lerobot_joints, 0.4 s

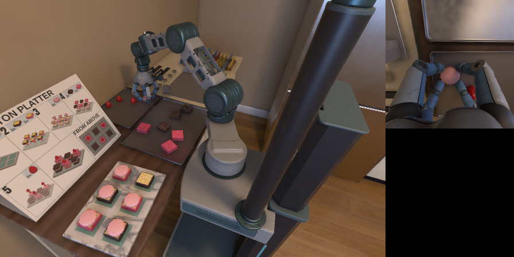R joints 67 -46 45 75 0 59 -65, 571 -323 22, 0 0 -100, 71 70 0, 43, tips 0 -30 158, 30 0 158, 0 32 158, -32 0 158. Torso joints 578. Base. Camera 19 500 645, 24 -72 -66, -93 -36 5
{"j1.pos": 66.7, "j2.pos": -45.8, "j3.pos": 45.4, "j4.pos": 75.1, "j5.pos": 0.2, "j6.pos": 59.4, "j7.pos": -65.5, "grip.pos": 27, "thumb_x.pos": 0.0, "thumb_y.pos": -29.6, "thumb_z.pos": 158.0, "index_x.pos": 30.4, "index_y.pos": 0.0, "index_z.pos": 158.0, "middle_x.pos": 0.0, "middle_y.pos": 32.3, "middle_z.pos": 157.9, "ring_x.pos": -31.9, "ring_y.pos": 0.0, "ring_z.pos": 158.0, "t1.pos": 578.3, "forward.pos": 0.0, "left.pos": 0.0, "turn_left.pos": 0.0}

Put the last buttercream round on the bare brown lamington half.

{"j1.pos": 66.6, "j2.pos": -45.8, "j3.pos": 45.5, "j4.pos": 75.1, "j5.pos": 0.2, "j6.pos": 59.4, "j7.pos": -65.5, "grip.pos": 16, "thumb_x.pos": 0.0, "thumb_y.pos": -22.8, "thumb_z.pos": 154.9, "index_x.pos": 18.9, "index_y.pos": 0.0, "index_z.pos": 153.5, "middle_x.pos": 0.0, "middle_y.pos": 21.1, "middle_z.pos": 153.4, "ring_x.pos": -20.5, "ring_y.pos": 0.0, "ring_z.pos": 153.5, "t1.pos": 578.2, "forward.pos": 0.1, "left.pos": 0.0, "turn_left.pos": 0.0}
